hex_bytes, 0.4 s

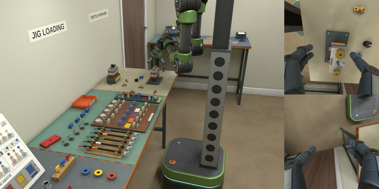R 348 567 2260, 0 100 0, -40 0 -92, 83, tips 0 -51 145, 12 50 147, -12 50 147. L 97 627 1853, 0 100 0, -96 0 28, 96, tips 0 57 146, 12 -56 147, -12 -56 147. Base. Camera 743, -1 41 91, 100 2 0

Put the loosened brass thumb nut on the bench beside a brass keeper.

80080080080080080056E8008008008008008008008008007FC8BE7EB8008008005068007BD7FF80084F80080083D801800800800
